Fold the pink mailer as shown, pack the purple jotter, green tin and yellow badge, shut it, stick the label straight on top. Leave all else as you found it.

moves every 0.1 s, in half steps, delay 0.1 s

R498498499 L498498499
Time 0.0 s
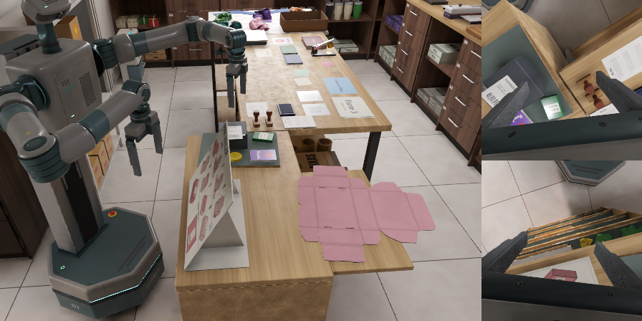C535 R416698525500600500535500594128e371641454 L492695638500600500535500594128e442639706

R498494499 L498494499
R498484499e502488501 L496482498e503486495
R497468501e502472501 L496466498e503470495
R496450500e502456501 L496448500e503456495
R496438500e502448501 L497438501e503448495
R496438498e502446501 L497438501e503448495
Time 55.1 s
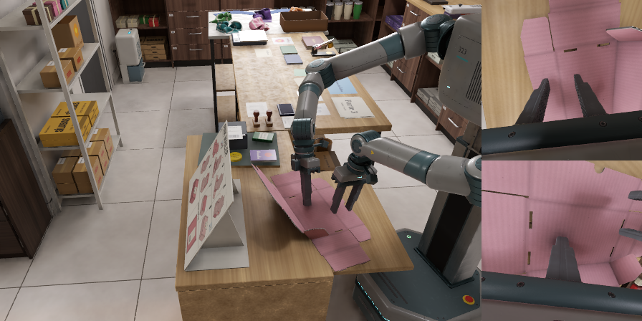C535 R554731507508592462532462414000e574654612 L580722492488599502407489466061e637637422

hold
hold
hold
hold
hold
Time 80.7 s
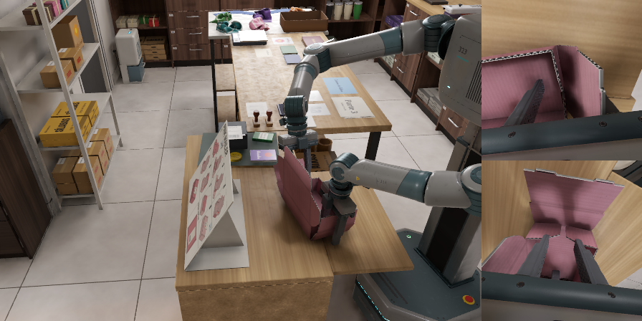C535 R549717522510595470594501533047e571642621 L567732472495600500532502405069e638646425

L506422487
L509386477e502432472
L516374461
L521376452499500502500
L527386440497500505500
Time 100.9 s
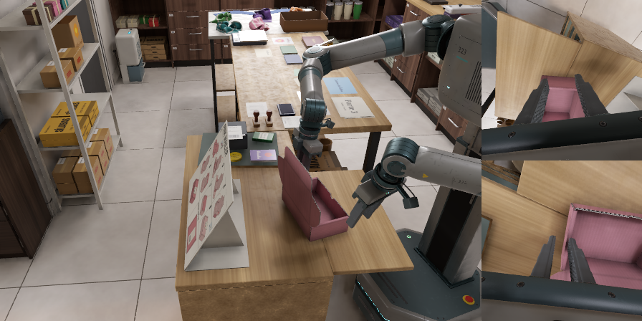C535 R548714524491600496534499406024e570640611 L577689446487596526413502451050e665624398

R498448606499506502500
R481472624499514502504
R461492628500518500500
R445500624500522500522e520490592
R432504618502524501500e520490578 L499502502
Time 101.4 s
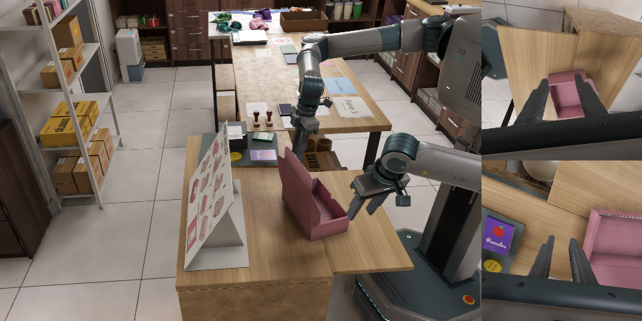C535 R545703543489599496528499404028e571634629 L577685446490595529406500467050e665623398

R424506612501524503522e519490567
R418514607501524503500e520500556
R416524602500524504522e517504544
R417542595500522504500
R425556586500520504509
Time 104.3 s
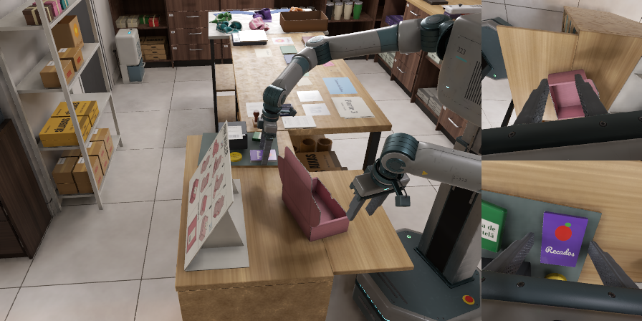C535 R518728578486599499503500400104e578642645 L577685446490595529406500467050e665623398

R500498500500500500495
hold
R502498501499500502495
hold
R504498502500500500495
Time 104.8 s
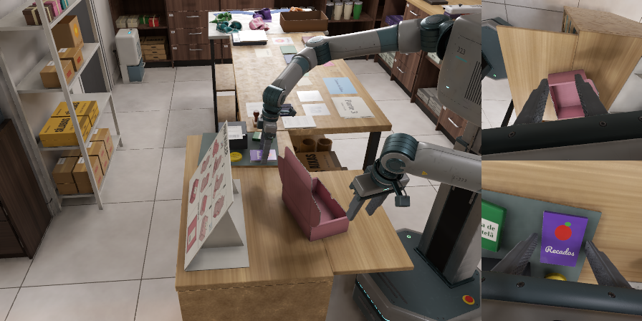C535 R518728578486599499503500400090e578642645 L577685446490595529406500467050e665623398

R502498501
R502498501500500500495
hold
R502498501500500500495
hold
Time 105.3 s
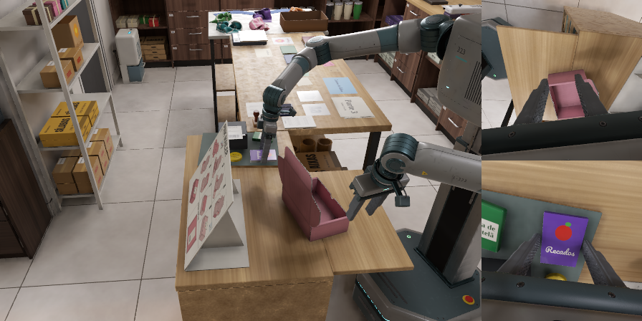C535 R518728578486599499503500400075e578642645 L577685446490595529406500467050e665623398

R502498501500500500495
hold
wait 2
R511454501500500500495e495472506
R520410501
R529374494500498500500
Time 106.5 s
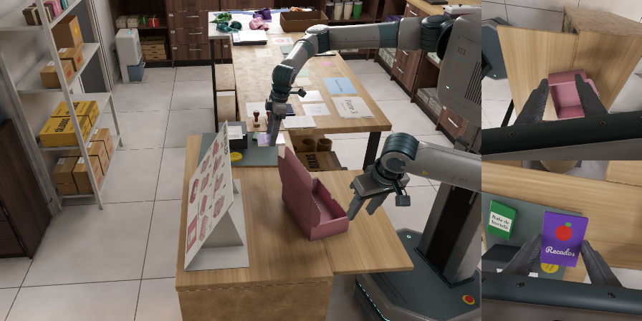C535 R526706573485599499507500400073e577632648 L577685446490595529406500467050e665623398

R579506385500482500500e475512424
R577510381500482500500e476518415
R569508378498482499500e477520405
R560506374498482499500e478516394
R553502370498482499500e479512386
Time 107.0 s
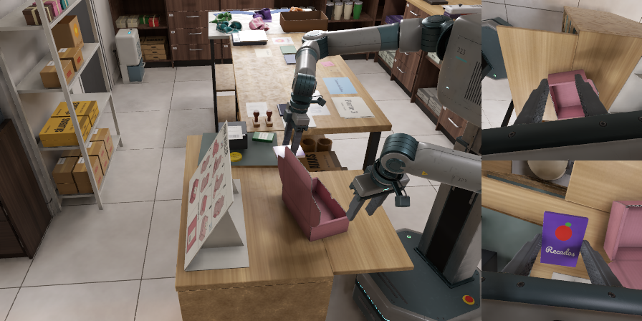C535 R541706549486599497520500402073e572634634 L577685446490595529406500467050e665623398

R548502368500482500500e483510379
R546500367500482500500e488510372
R546500367500484500500e494510373
R544500366497488501500e500508371
R543504368
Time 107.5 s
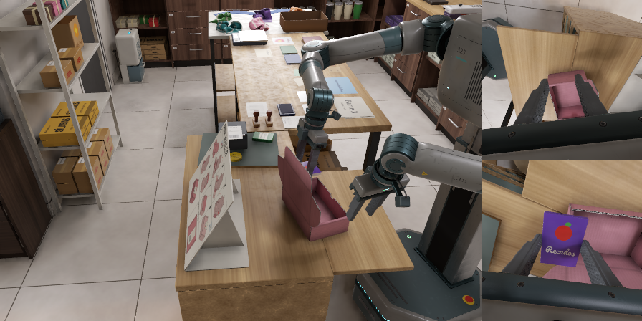C535 R551707522487599496532500405073e569636610 L577685446490595529406500467050e665623398

R540516375
R534530388
R524528423
R513516460499500502500
hold
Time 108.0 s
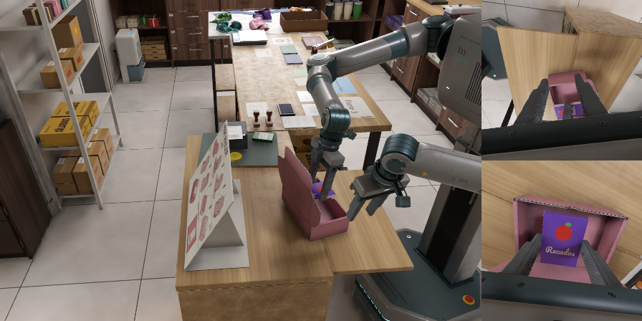C535 R559711498488599495534500406073e571639586 L577685446490595529406500467050e665623398

hold
hold
hold
hold
hold
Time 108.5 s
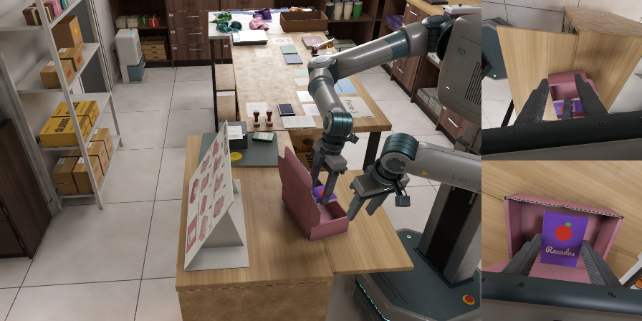C535 R559712496487599495534500406073e572640585 L577685446490595529406500467050e665623398

R500498504
hold
hold
R503498504
hold
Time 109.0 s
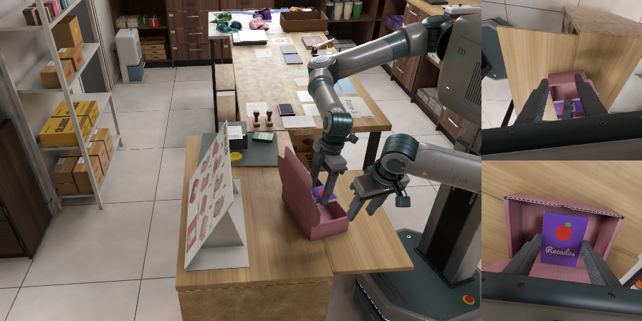C535 R559712496487599495534500406073e572640585 L577685446490595529406500467050e665623398

hold
R487526498500498500500
R476556495500496500500
R471582495e515536478
R476586495
R486574498
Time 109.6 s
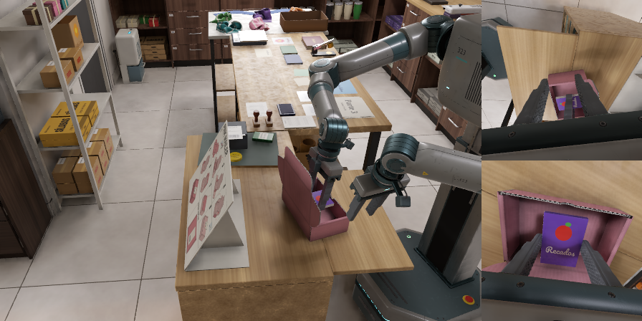C535 R556719495488599495536500407073e573643583 L577685446490595529406500467050e665623398

R494558499
R496534503
R498516504500500500514
hold
hold
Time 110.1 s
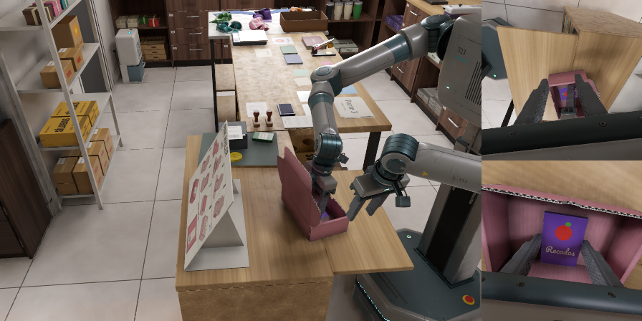C535 R554730495487599495536500407087e575649581 L577685446490595529406500467050e665623398

hold
hold
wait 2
R513456506
R522412510
R527376517
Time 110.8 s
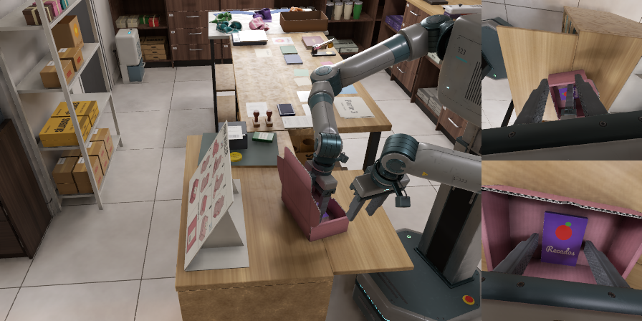C535 R555728495487599495536500407087e575648581 L577685446490595529406500467050e665623398

R526372530e476434533
R513390555500502500500
R496414587500506500500
R480448612501512498500
R466474628501516498500
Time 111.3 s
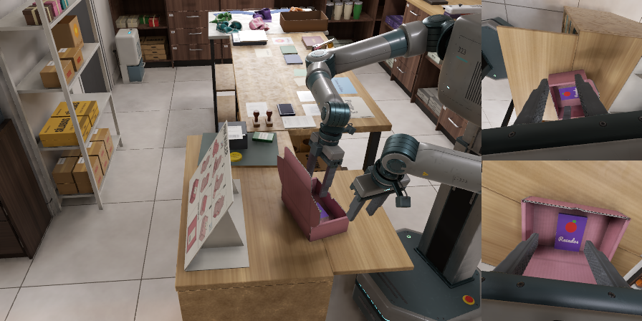C535 R557706504486599495534500406087e570637591 L577685446490595529406500467050e665623398

R460492634501520498500e495492617
R459498636501522498500
R459498633500522500500
R459500633500522500500
R458500635500522500500
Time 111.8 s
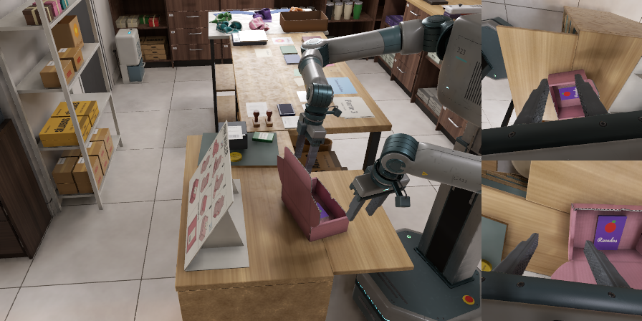C535 R549704531486599496521499402087e569635615 L577685446490595529406500467050e665623398

R458500635501522498500e520494603
R458500635503522499500e522486602
R457500632503522499500
R457500632502520501500
R457498632500520500500
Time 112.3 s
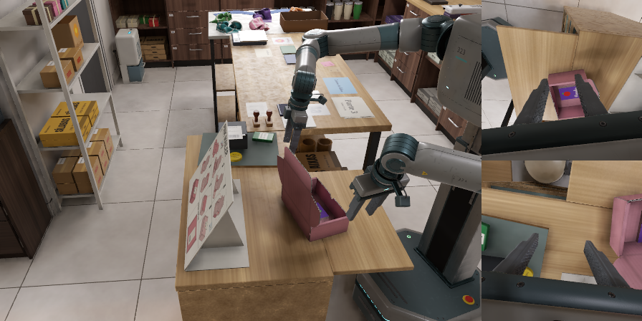C535 R539704557486599499506500400087e573633638 L577685446490595529406500467050e665623398

R459498633500522500500
R459498633500522500500
R459500633500522500500e537490575
R459502633502522501500e536488568
R458510630502522501500e535490561
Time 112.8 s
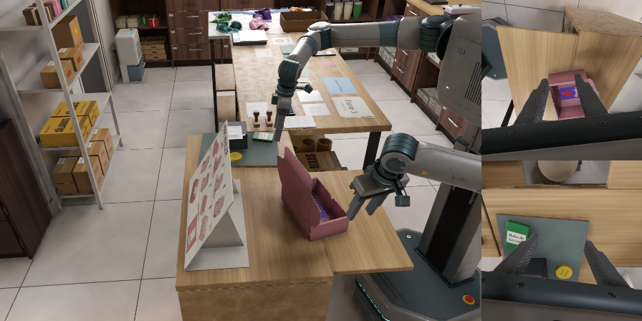C535 R530704584486599501491500400087e580632656 L577685446490595529406500467050e665623398

R458520629502520501500e534496554
R461540623500518500500e530508543
R465552610500512500500e527512535
R477544576
R489526541
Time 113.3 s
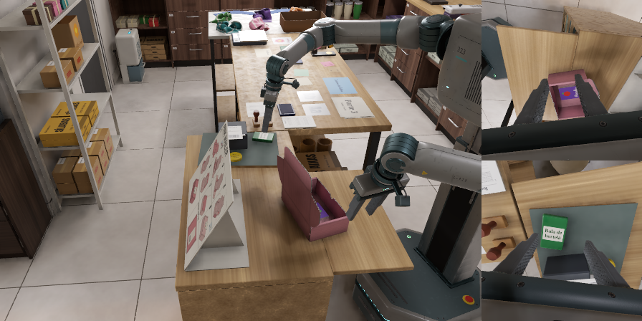C535 R522711609487599503478500402087e588631668 L577685446490595529406500467050e665623398

hold
hold
hold
hold
hold
hold
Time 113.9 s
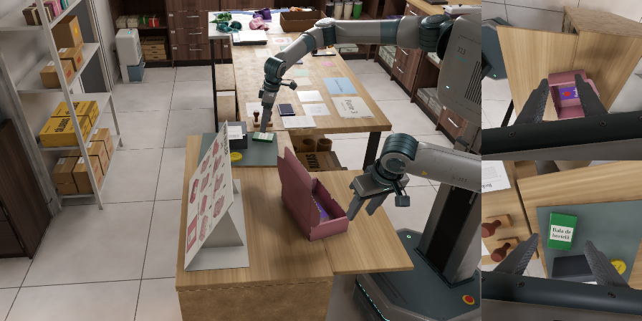C535 R521713612487599503478500402087e589632670 L577685446490595529406500467050e664623398

R503496499
R504496497
hold
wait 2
R496536503
R493572505
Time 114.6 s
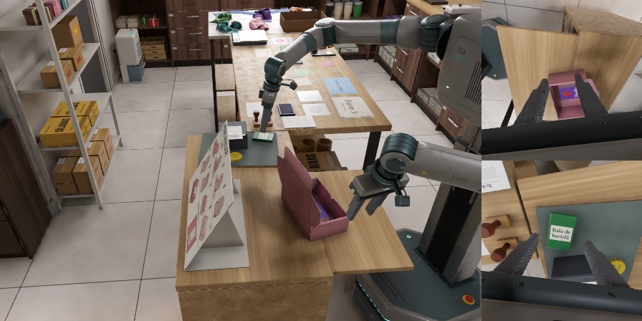C535 R521713612487599503478500402087e589632670 L577685446490595529406500467050e664623398

R492590507
R495578506501502503500
R498548504
hold
R502504501499500502500
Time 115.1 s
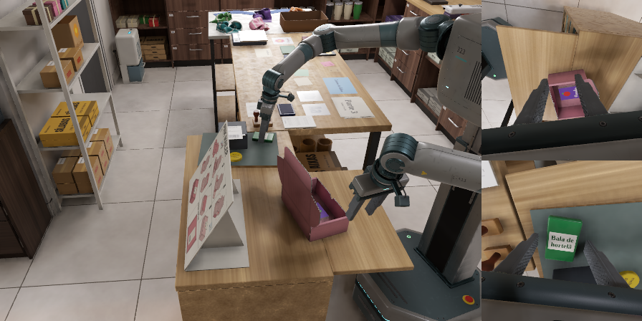C535 R519728613487599504477500403087e589638667 L577685446490595529406500467050e664623398

hold
hold
R501498498500500500495
hold
R503498499
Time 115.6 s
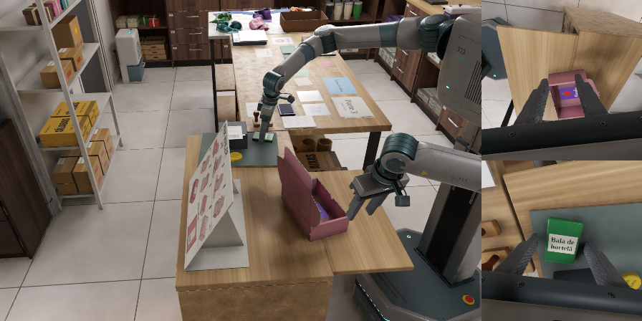C535 R519728613486599503477500403087e589638667 L577685446490595529406500467050e665623398

hold
hold
hold
R502498501500500500495
hold
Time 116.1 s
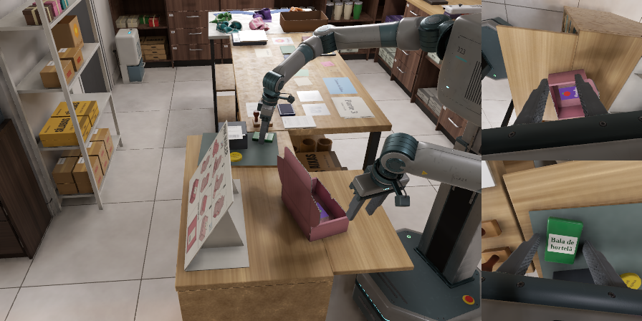C535 R519729613486599503477500403082e589638667 L577685446490595529406500467050e664623398

R503498499500500500495
R503496499
R503496499500500500495
hold
R502498501500500500495
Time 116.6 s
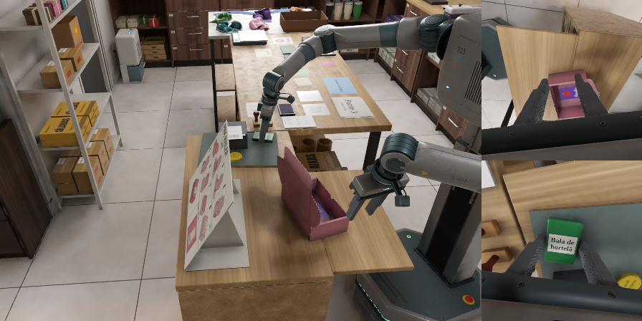C535 R519728613486599503477500403067e589638667 L577685446490595529406500467050e664623398

hold
R503498499500500500495
hold
R503498499500500500495
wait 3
R510456498
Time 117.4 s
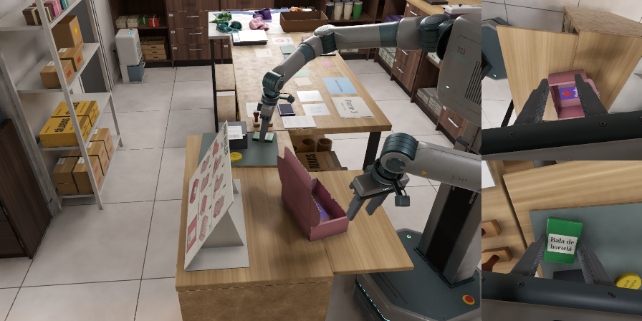C535 R519728613486599503477500403059e589638667 L577685446490595529406500467050e664623398

R518412495e501462516
R526376488e503448521
R533370478500498500500e499448515
R538394447500492500500e489464495
R541424418500484500500e475478473
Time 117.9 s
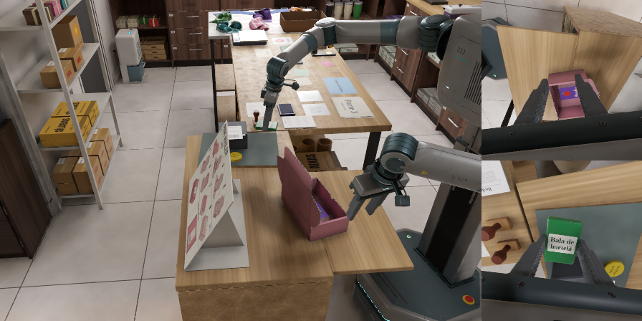C535 R523711611486599503478500402059e590632671 L577685446490595529406500467050e665623398

R542460389501480498500
R542484376501476498500
R542498371501476498500
R542504370500476500500
R542506370500476500500
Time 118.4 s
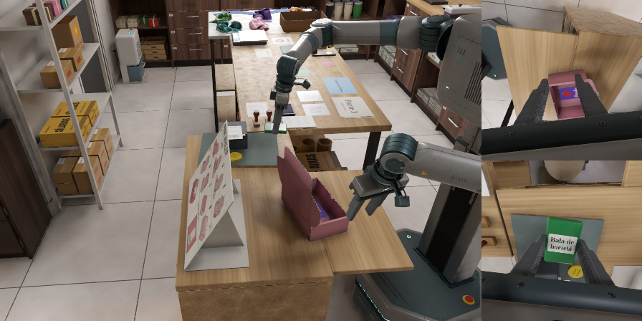C535 R531704588486599502492501400059e584630663 L577685446490595529406500467050e664623398

R541506367498476499500e456512410
R541506369498476499500
R541504369498476499500
R541504369499476502500
R541504369499476502500
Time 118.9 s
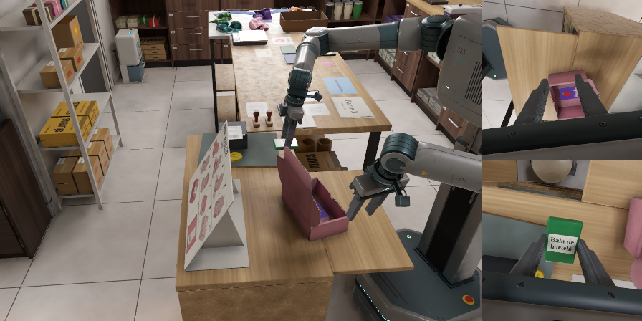C535 R539706562486599499509500400059e575633645 L577685446490595529406500467050e664623398

R539504368499476502500
R538502370500478500500e475510381
R536502369500478500500e479506381
R536500369500478500500e484506380
R534500368497480501500e490506378
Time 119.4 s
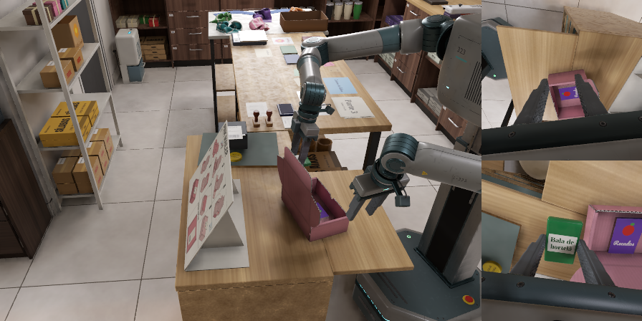C535 R546707535486599497525501403059e570636623 L577685446490595529406500467050e665623398

R534500368497484501500
R534500368
R535504371
R533518376
R527530389
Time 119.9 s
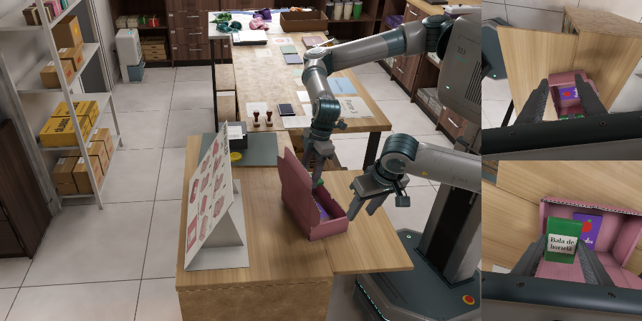C535 R553708507487599496533500406059e569637598 L577685446490595529406500467050e665623398

R518528425
R510516460
hold
hold
hold
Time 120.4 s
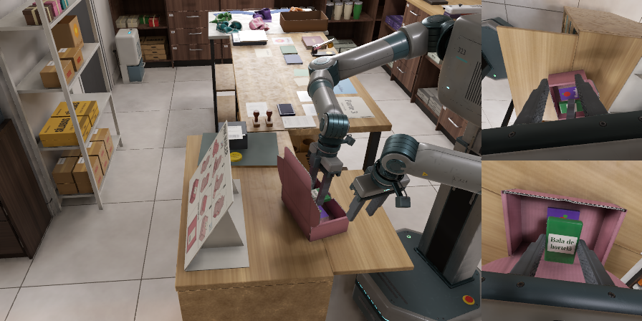C535 R556712495487599495533500406059e572640583 L577685446490595529406500467050e665623398

hold
hold
hold
R502498505
hold
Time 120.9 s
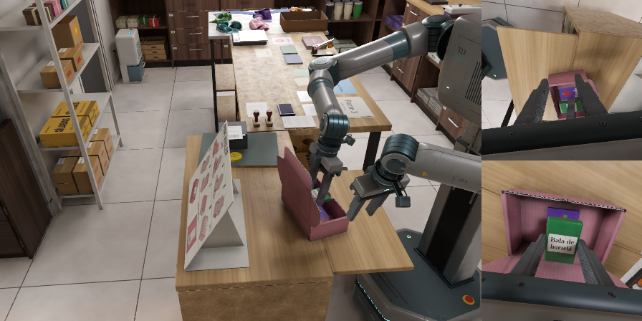C535 R556712495487599495533500406059e572640583 L577685446490595529406500467050e665623398

hold
hold
hold
R496524500e503508488
R491552500502502501500e510522485
R489570499e513532482
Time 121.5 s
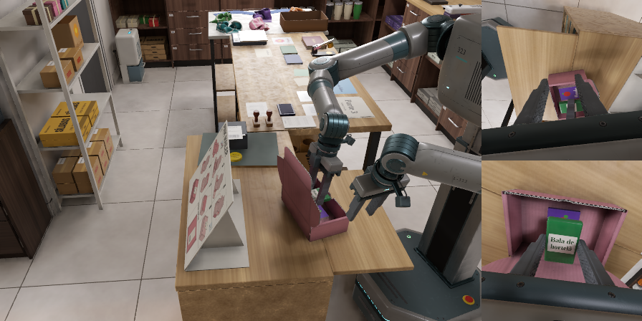C535 R556713495487599495533500406059e572641583 L577685446490595529406500467050e665623398

R489572499
R493560501
R496546503
R498526504
R501512503498500499514
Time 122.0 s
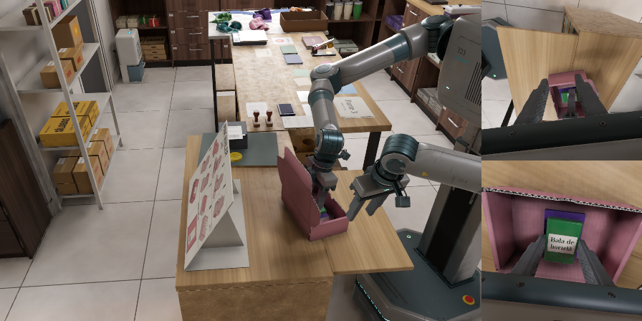C535 R554726495487599496532501405059e575647581 L577685446490595529406500467050e665623398

hold
hold
hold
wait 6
R512454508
R523412513
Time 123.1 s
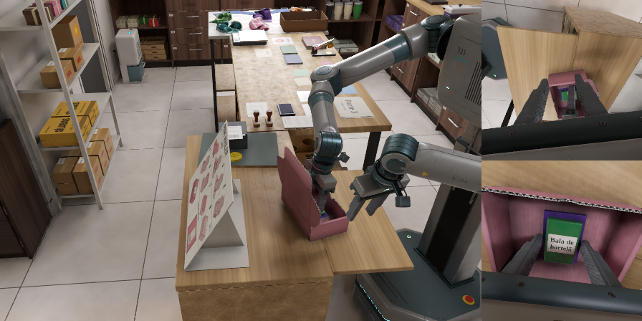C535 R554728495487599496532500405073e575648581 L577685446490595529406500467050e665623398

R529376523e475436528
R528376540500502500500
R511398570500512500500
R493428599502526501500
R476458624503542499500
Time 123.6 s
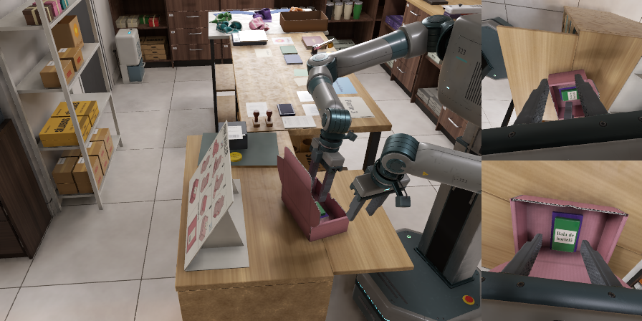C535 R558708500486599495531500405073e570638588 L577685446490595529406500467050e665623398

R467480635501554498500
R462492639500560500500e496498605
R461498637500564500500e501498600
R461498637502564501500
R458498635502564501503
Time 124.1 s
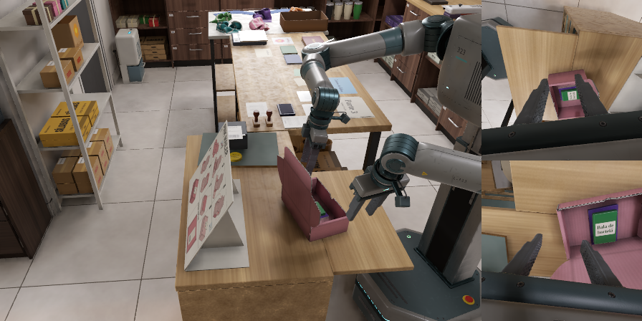C535 R551703525485599501496500400073e569636610 L577685446490595529406500467050e665623398

R450500633502564501500
R439502628502564501500
R426506618500564500500e512498563
R414508610500564500500e510494549
R405508601502564501500
